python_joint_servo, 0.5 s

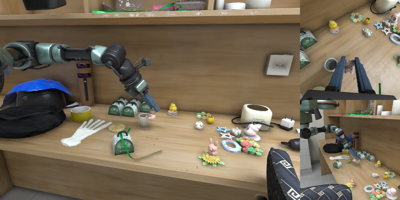R joints -78 92 89 128 -61 -67 122, 519 78 101, 62 2 -79, 2 -100 0, 25. Torso joints 410. Camera 171 -422 330, 52 79 -31, 84 -55 1
arm.servo_j([-1.355, 1.611, 1.548, 2.234, -1.060, -1.173, 2.125])
arm.gripper.move(0.025)
torso.move(0.410)

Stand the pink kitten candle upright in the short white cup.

arm.servo_j([-1.642, 1.417, 1.689, 2.391, -0.547, -0.959, 2.087])
arm.gripper.move(0.022)
